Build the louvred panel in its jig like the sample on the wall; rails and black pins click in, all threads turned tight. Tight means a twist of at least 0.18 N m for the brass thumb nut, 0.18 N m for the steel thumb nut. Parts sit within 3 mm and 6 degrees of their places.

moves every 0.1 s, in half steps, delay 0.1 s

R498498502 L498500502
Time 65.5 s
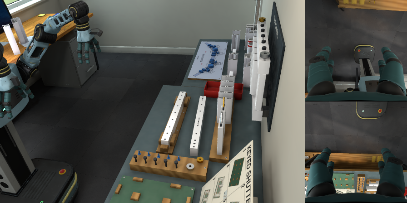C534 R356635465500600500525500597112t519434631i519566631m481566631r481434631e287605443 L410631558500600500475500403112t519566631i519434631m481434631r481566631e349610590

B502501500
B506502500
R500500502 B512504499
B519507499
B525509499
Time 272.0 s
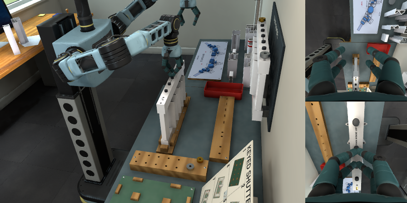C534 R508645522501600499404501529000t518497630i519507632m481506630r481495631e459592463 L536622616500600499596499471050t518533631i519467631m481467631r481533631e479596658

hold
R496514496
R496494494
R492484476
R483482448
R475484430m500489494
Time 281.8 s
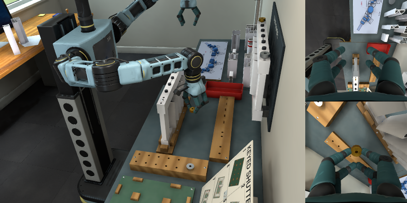C534 R528662480507600504445500583018t519484631i519518631m481506626r481494626e452604448 L536622616500600500596500471050t518533631i519467631m481467631r481533631e479596658

R486424622500464500500
R484426622502464500500
R484426622502464500500
R486428624502464500500
R486434626500466500500
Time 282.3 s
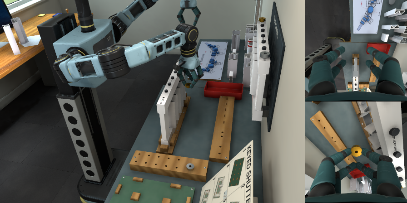C534 R526647505506600506426500567018t519484631i519518631m481506626r481494626e458597458 L536622616500600500596500471050t518533631i519467631m481467631r481533631e479596658

R484444630500468500500
R484458634500472500500
R484476636502476500500
R484490638502482500500
R484500640502484500500
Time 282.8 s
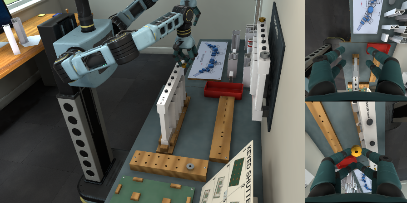C534 R524638532504600507414500551018t519484631i519518631m481506626r481494626e464592474 L536622616500600500596500471050t518533631i519467631m481467631r481533631e479596658

R482502636502486500500
R482504630502486498500
R484512610500490498500
R489522578500492498500
R491524546
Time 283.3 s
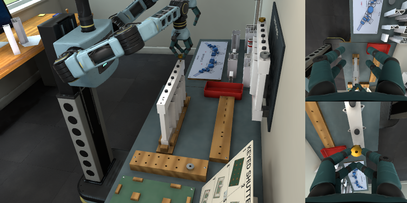C534 R521639558503600507410500543018t519484631i519518631m481506626r481494626e468593495 L536622616500600500596500471050t518533631i519467631m481467631r481533631e479596658

R496516520
hold
hold
hold
hold
hold
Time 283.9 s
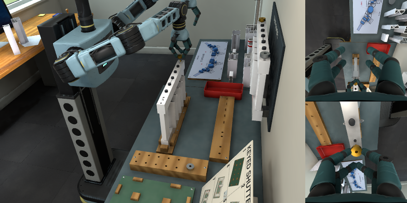C534 R521642562503600507409500541018t519484631i519518631m481506626r481494626e468595500 L536622616500600500596500471050t518533631i519467631m481467631r481533631e479596658

hold
R496498496
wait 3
R496500498
R496504496
R496510496
